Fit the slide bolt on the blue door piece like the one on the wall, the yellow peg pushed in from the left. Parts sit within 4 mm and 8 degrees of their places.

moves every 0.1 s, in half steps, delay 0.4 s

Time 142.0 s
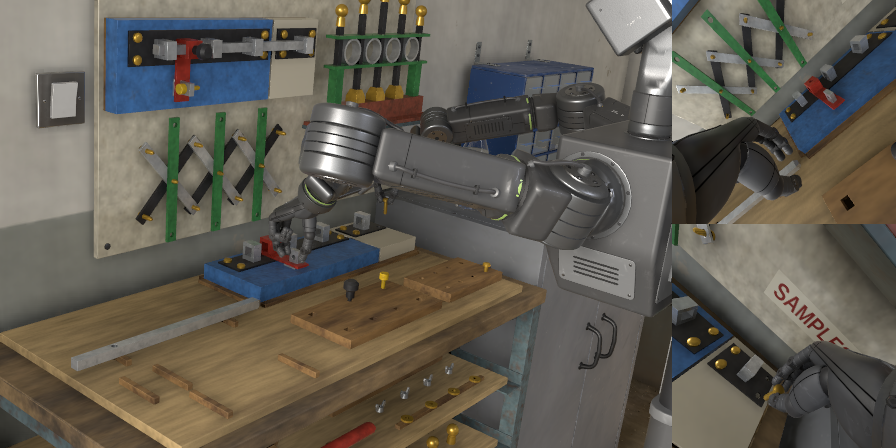C518 R535633713498600501424498565009t513526605i520547606m505548606r492536547l482535543e625571680 L490630603500600501576500435026t513480604i520441605m506441605r492467555l482467550e505562515

hold
hold
hold
hold
hold
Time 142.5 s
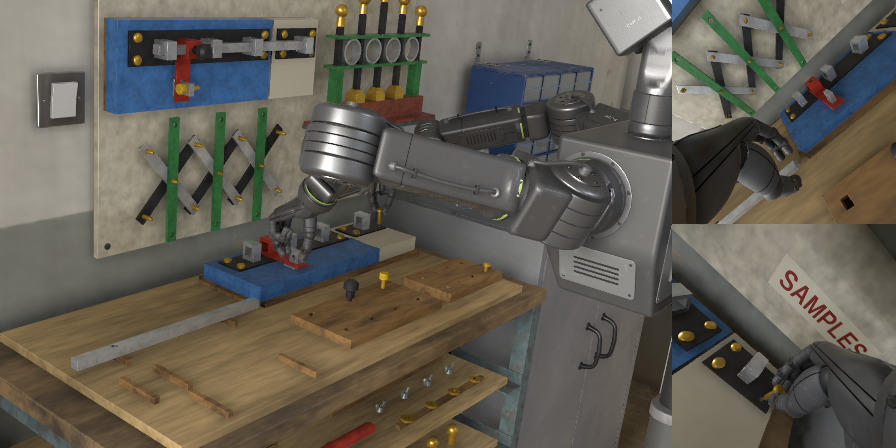C518 R533639715498600502424497565009t513526605i520547606m505548606r492536547l482535543e623574680 L490629603500600501576500435026t513480604i520441605m506441605r492467555l482467550e505562515

R503502498503500501500
R504506495504500502500
R504512495
R504516495
R503520498
R502524499
R502526499
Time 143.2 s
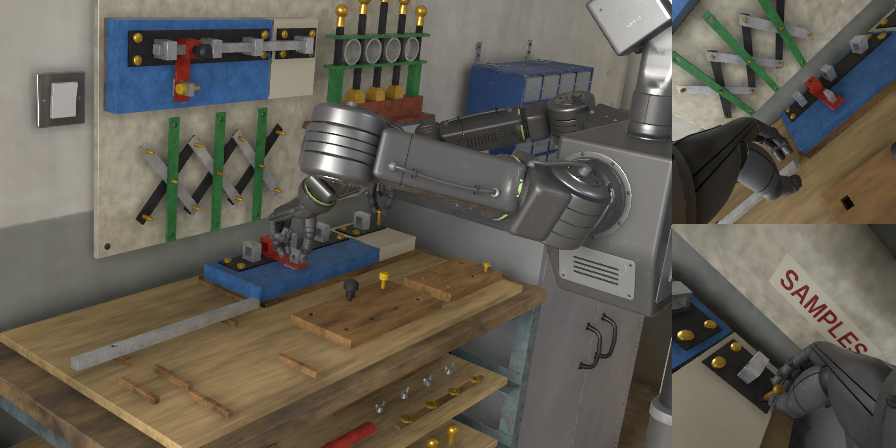C518 R533640715496600503424495565009t513526605i520547606m505548606r492536547l482535543e623575680 L490630603500600501576500435026t513480604i520441605m506441605r492467555l482467550e505562515

R502526499
R503520498t500511497m500495498
hold
hold
hold
